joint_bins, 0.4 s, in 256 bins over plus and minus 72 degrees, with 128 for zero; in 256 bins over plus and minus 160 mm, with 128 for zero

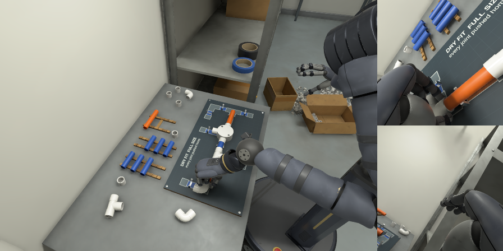R joints -47 39 -19 122 -4 33 13, 259 -102 152, 61 61 -50, 36 35 86, 96, tips 15 -12 123, 21 106 124, 4 106 125, -13 107 122, -28 104 102. L joints -49 15 25 126 0 -53 28, 215 461 29, -11 19 -97, -86 -52 -1, 11, tips 15 -28 124, 15 -62 125, 7 -45 62, -10 -42 56, -22 -42 51. Torso joints 841. Camera -36 718 700, 54 -41 -73, -61 -79 -1

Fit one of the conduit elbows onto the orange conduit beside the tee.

128 128 128 128 128 128 128 255 128 128 128 128 128 128 128 128 128 128 128 128 128 128 128 131 126 125 129 124 125 128 0 128 128 128 128 128 128 128 128 128 128 128 128 128 128 128 128
